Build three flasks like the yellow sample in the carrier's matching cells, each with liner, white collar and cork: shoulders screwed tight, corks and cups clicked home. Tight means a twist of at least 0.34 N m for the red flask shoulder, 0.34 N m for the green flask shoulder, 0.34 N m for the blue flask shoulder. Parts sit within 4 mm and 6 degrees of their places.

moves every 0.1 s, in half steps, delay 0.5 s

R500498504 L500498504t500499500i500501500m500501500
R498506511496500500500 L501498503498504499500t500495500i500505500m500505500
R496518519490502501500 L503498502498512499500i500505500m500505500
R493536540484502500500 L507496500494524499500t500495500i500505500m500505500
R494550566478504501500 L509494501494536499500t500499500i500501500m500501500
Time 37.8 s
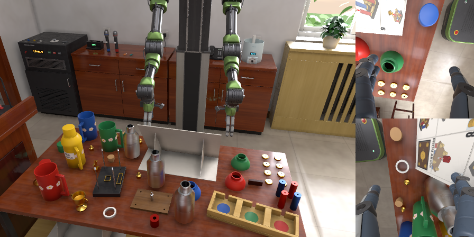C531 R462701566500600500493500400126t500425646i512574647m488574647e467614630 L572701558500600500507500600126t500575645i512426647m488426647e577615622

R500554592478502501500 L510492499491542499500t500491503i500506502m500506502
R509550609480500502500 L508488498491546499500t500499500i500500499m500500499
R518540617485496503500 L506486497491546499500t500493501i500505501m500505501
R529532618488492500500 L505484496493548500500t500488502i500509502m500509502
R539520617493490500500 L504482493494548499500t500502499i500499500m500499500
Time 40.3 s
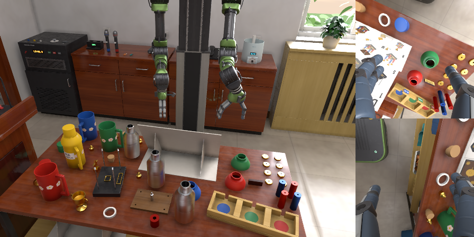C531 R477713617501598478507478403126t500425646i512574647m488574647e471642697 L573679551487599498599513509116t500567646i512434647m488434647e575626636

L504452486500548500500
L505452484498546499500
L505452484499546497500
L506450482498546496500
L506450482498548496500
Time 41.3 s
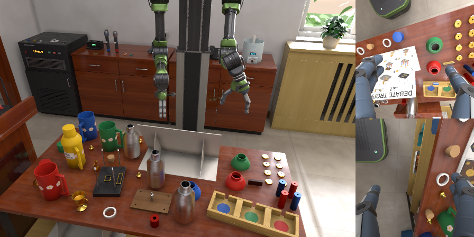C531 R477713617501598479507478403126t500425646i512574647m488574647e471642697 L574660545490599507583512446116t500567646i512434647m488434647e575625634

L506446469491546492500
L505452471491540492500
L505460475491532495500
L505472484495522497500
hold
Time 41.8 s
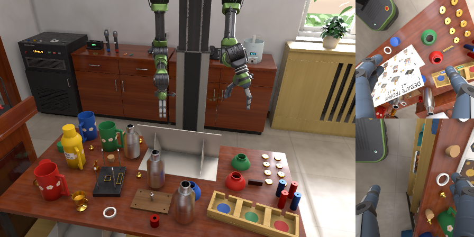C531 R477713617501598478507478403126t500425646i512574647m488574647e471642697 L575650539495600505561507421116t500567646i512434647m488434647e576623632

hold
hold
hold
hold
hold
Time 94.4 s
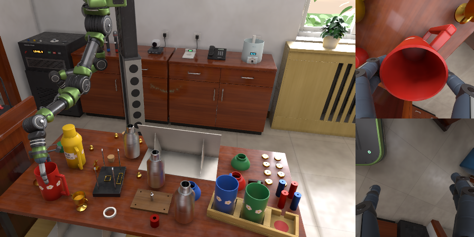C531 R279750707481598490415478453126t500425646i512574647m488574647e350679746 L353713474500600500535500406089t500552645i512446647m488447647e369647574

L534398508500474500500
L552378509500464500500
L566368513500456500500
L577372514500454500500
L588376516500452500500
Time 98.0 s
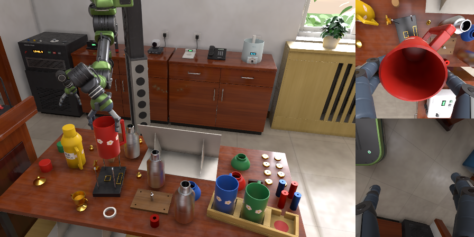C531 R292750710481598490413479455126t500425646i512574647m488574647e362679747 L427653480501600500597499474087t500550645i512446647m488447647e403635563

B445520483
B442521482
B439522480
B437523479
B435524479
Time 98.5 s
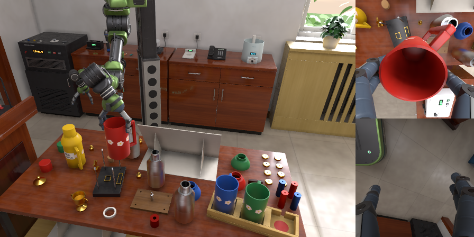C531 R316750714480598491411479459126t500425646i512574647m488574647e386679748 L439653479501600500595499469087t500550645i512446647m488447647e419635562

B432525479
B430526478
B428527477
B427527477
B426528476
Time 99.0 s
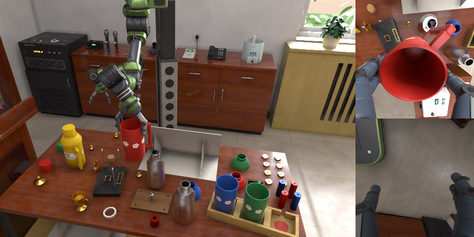C531 R350750719480598493409478465126t500425646i512574647m488574647e421679748 L457653476501600500593499463087t500550645i512446647m488447647e441635560

B426528476
B426528476
B425527476
B425528476
B425528476
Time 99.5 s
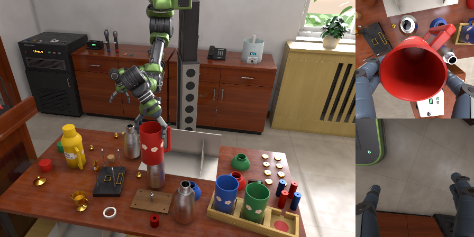C531 R390750721479598494406478473126t500425646i512574647m488574647e463679745 L477653470501600500590499456087t500550645i512446647m488447647e468635556

B426528476
B427527476
B429526477
B430526478
B432525479
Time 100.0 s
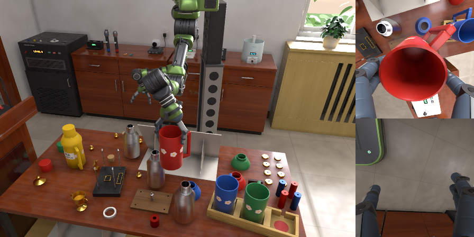C531 R433750720479598496404478481126t500425646i512574647m488574647e507679737 L498653463501600500585499448087t500550645i512446647m488447647e496635549

B434524479
B437523480
B439523480
B442522481
B445520482
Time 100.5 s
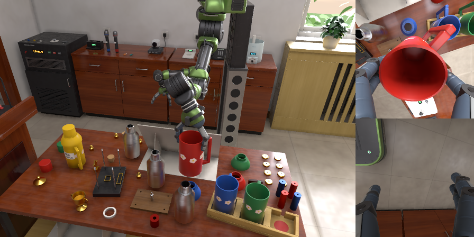C531 R473750716479598498403478489126t500425646i512574647m488574647e549679727 L517653454501600500581499441087t500550645i512446647m488447647e523635540

B449518484
B453517485
B456516486
B460515487
B464513488
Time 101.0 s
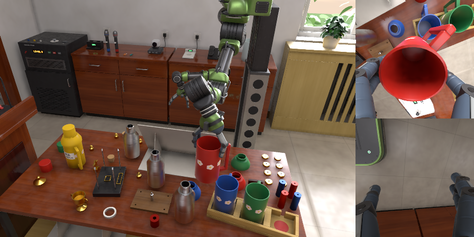C531 R508750710478598499402478496126t500425646i512574647m488574647e585679715 L533653445501600500577500436087t500550645i512446647m488447647e545635530

B468511490
B472509492
B477508493
B482507494
B487505495
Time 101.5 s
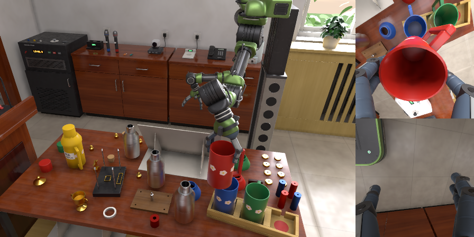C531 R532750703478598500402478501126t500425646i512574647m488574647e611679704 L544653438501600500573500432087t500550645i512446647m488447647e561635522

B491503497
hold
hold
hold
hold
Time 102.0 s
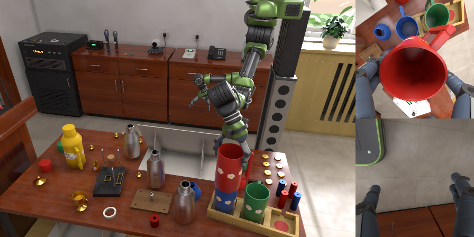C531 R546750700478598501402478503126t500425646i512574647m488574647e625679698 L550653434501600500571500430087t500550645i512446647m488447647e570635517

hold
hold
L532494500500490500500
L562494501500480500500
L595494499500468500500
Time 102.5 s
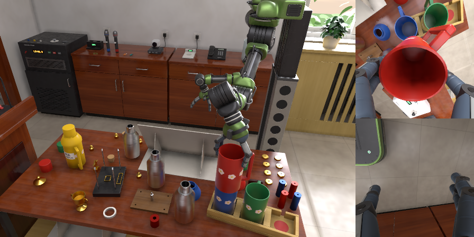C531 R547750699479598501402478504126t500425646i512574647m488574647e627679696 L550653434501600500571499430087t500550645i512446647m488447647e571635516

L613500496500462500500
L623508490500458500500
L626514485500456500500
L628520486500456500500
L630520487500456500500
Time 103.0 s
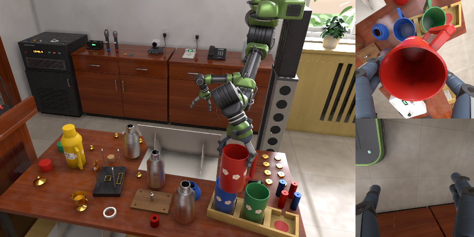C531 R547750699479598501402478504126t500425646i512574647m488574647e627679697 L556653433501600500575499434087t500550645i512446647m488447647e573635516

L628524490500456500500
L624528493500454500500
L616538495498454499500
L607548499498454499500
L594564501501456498500
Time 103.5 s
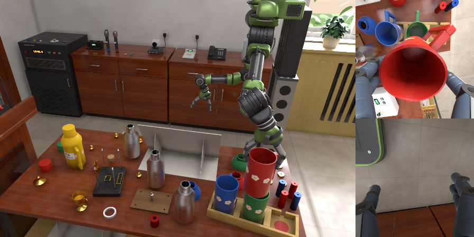C531 R547750699478598501402478504126t500425646i512574647m488574647e627679697 L580656430500600500591500459087t500550645i512446647m488447647e584637513

L581580503501456498500
L563598504500458500500
L544614504498462499500
L522622506500470500500
L510622506500478500500
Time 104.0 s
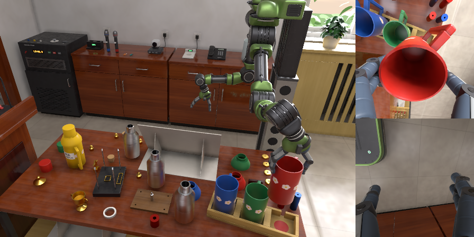C531 R547750699478598501402478504126t500425646i512574647m488574647e627679697 L604663429500600500600500490087t500550645i512446647m488447647e595638511

L503602506500486500500
L500576504
L500544504
hold
L501504503
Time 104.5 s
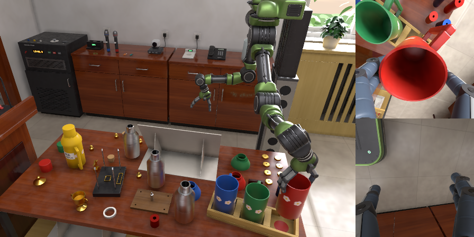C531 R547750699478598501402478504126t500425646i512574647m488574647e627679697 L614685429501600500599499517087t500550645i512446647m488447647e601639511

hold
hold
L501506503
L501514503499498502500
L501522503
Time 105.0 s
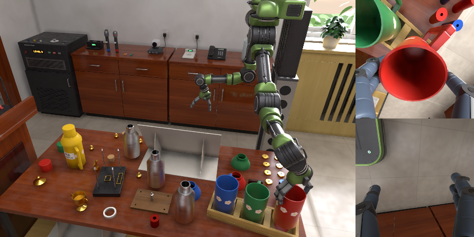C531 R547750699478598501402478504126t500425646i512574647m488574647e627679697 L614698429501600500598499521087t500550645i512446647m488447647e601640512

L501522503
L502518501
L502514504
hold
hold
hold
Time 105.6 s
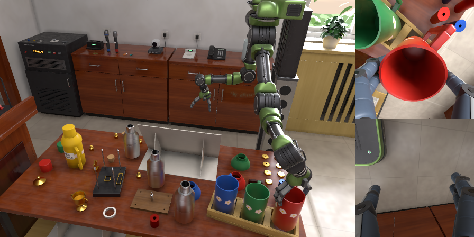C531 R547750699478598501402478504126t500425646i512574647m488574647e627679697 L614701429500600500598500522087t500550645i512446647m488447647e602640512

hold
L502498501
L502502501
L502508501
L501516503
L501520503
L501522503
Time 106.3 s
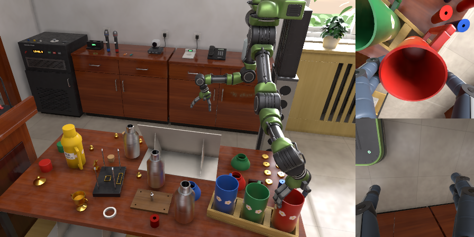C531 R547750699478598501402478504126t500425646i512574647m488574647e627679697 L614704430500600500597500522087t500550645i512446647m488447647e602640512

L501520503
L502518501500502500500
hold
L502504501
hold
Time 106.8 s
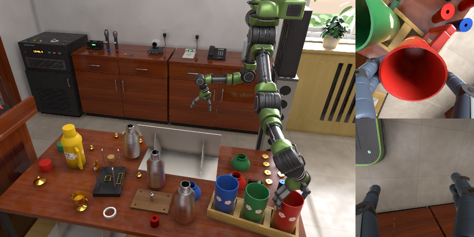C531 R547750699478598501402478504126t500425646i512574647m488574647e627679697 L614706429500600500597500522087t500550645i512446647m488447647e602639511

hold
hold
Lt500481499i500516500m500516500
L501498503t500499500i500500501m500500501
L502496504t500501500i500498500m500498500
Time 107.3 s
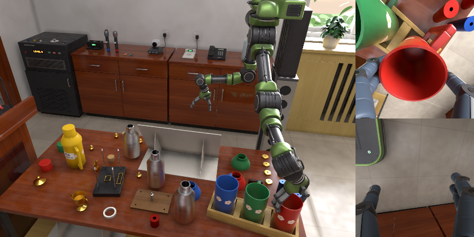C531 R547750699478598501402478504126t500425646i512574647m488574647e627679697 L614710429500600500598500521087t500550645i512446647m488447647e602638510

L502490504t500502500i500497500m500497500
L502462504t500503500i500497500m500497500
L501432503t500510500i500493500m500493500
L501418503t500516500i500488500m500488500
L501424503t500512500i500492500m500492500
L501448503i500497500
hold
Li500501500
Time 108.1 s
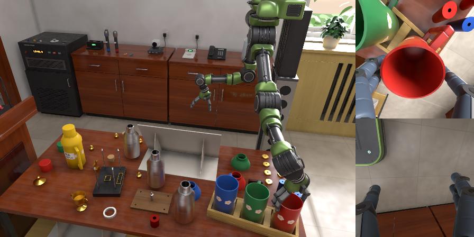C531 R547750699478598501402478504126t500425646i512574647m488574647e627679697 L614707429500600500598500521095t500554645i512442647m488442647e602638511

hold
hold
hold
L484476507500506500500t500490501i500508500m500508500
L461456512500512500500t500487501i500512500m500512500
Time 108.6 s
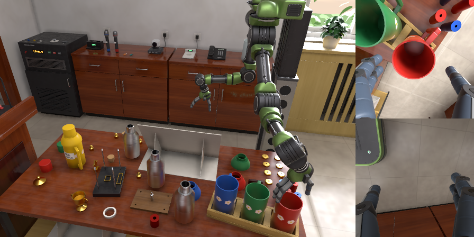C531 R547750699478598501402478504126t500425646i512574647m488574647e627679697 L614695430500600500598500521118t500568645i512433647m488433647e602640512

L425452522500526500500t500487500i500511500m500511500
L395462530500536500500t500489500i500511500m500511500
L374474538500544500500t500489500i500512500m500512500
L366478541500546500500t500488500i500511500m500512500
L366480545500546500500t500490500i500511500m500512500
L368482549500544500500t500492500i500506500m500506500
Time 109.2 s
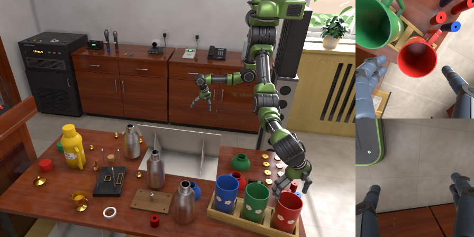C531 R547750699478598501402478504126t500425646i512574647m488574647e627679697 L610691430500600500598500518099t500558646i512442647m488442647e600641513

L369482551500544500500t500498500i500502500m500502500
L371480552501544503500t500493499i500506499m500506499
L371480555501546503500t500500499i500502500m500502500
L372480558501546503500t500501500
L373482561500544500500
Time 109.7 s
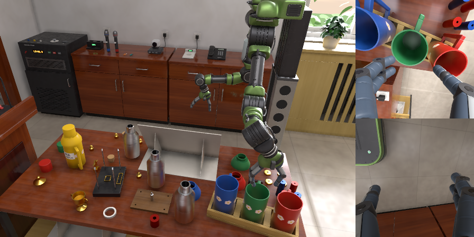C531 R547750699479598501402478504126t500425646i512574647m488574647e627679697 L585686438501600500599499488067t500542646i512458647m488458647e590648521

L374482563500544500500
L375480564500544500500
L376482567502544501500
L378480568502544501500
L380482572502544501500
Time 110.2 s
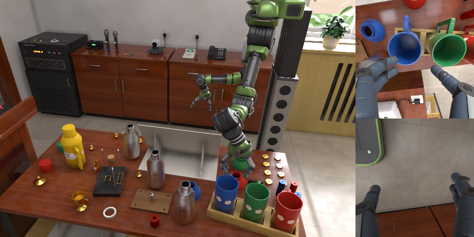C531 R547750699478598501402478504126t500425646i512574647m488574647e627679697 L558683449500600500590500457061t500539645i512461647m488461647e579653529

L381480575499544502500
L382480577499544502500
L383482578499542502500
L384480581502542501500
L388480583502542501500
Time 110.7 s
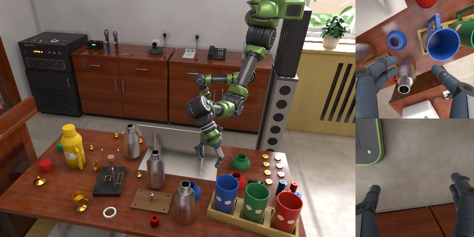C531 R547750699478598501402478504126t500425646i512574647m488574647e627679697 L532679462500600500573500431062t500540646i512461647m488461647e569655537

L388480586502544501500
L390480587499544502500
L391480589499544502500
L393482593499544502500
L395482594502544501500
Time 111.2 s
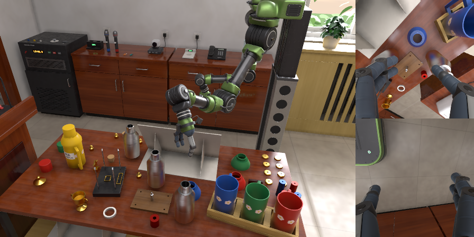C531 R547750699478598501402478504126t500425646i512574647m488574647e627679697 L508676478500600500549500413062t500540646i512461647m488461647e559654545

L396480597502544501500
L397480598502542501500
L400480602499542502500
L403480601499542502500
L405480605499544502500
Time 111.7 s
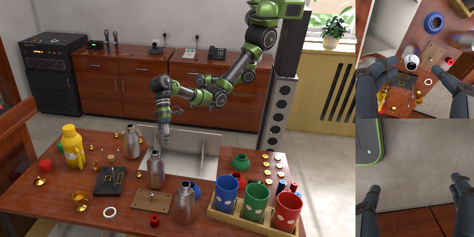C531 R547750699478598501402478504126t500425646i512574647m488574647e627679697 L485673495500600500520500402062t500540646i512461647m488461647e550652553

L407480606501544503500
L408484608502544501500
L409490609502544501500
L415508608500544500500
L422532603499542502500
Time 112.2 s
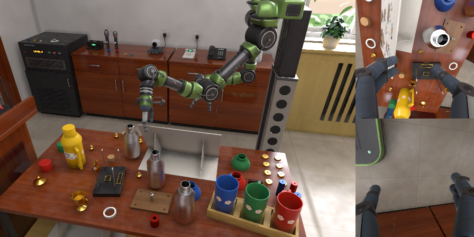C531 R547750699478598501402478504126t500425646i512574647m488574647e628679697 L464669515500600500490500401062t500540646i512461647m488461647e541647561

L438566587499534502500
L456592565501524503500
L474594541501514503500
L490580522501508503500
L498550508
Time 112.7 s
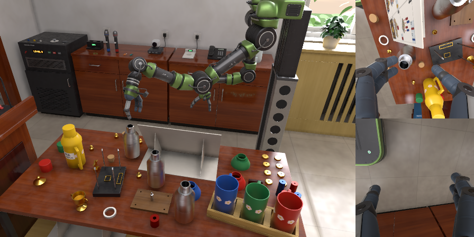C531 R547750699478598501402478504126t500425646i512574647m488574647e628679697 L445668537501600500459500409062t500540646i512461647m488461647e532640570

hold
hold
hold
hold
L506512501t500496500i500504500m500504500
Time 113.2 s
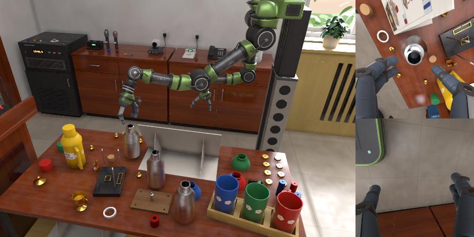C531 R547750699478598501402478504126t500425646i512574647m488574647e628679697 L437684548500600500446500416062t500540646i512461647m488461647e531640576

L509528501t500495500i500505500m500505500
L509546501t500495500i500505500m500505500
L506554501t500495500i500505500m500505500
L503550502t500495500i500505500m500505500
L503540502500500500500t500495500i500505500m500505500
L503524502t500495500i500505500m500505500
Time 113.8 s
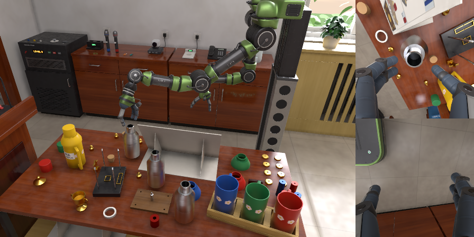C531 R547750699478598501402478504126t500425646i512574647m488574647e628679697 L437687548500600500446500416061t500540646i512462647m488462647e532641576

Lt500495500i500505500m500505500
Lt500495500i500505500m500505500
L502498501t500495500i500506500m500505500
Lt500501500i500505500m500505500
Li500506500m500501500
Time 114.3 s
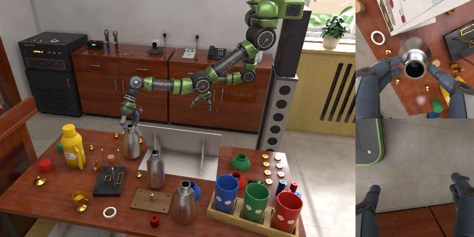C531 R547750699478598501402478504126t500425646i512574647m488574647e628679697 L438697548500600500446500416046t500532646i512469647m488469647e533643576

Lt500487496i500508497m500509497
L502496501t500473490i500516494m500517494
L502482501t500469487i500519493m500520493
L502458501i500521493m500521493
L502422501t500471487i500523491m500523491
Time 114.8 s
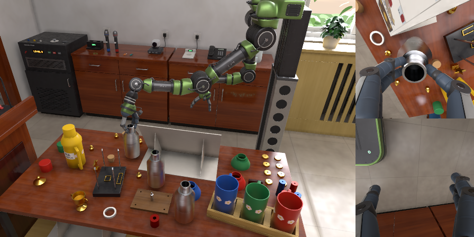C531 R547750699478598501402478504126t500425646i512574647m488574647e628679697 L438698548500600500446500416036t500528646i512476647m488475647e533643576

L503390502t500469486i500525490m500526490
L504366500
L504356500
L504354500
L503354502
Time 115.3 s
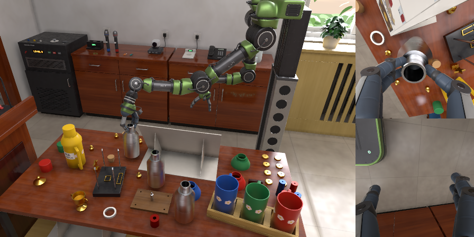C531 R547750699479598501402478504126t500425646i512574647m488574647e628679697 L437697548500600500446500416031t500524644i512477647m488476647e533643576

L503354502
L503352502
L503354499
L506354494
L513362477500496500500
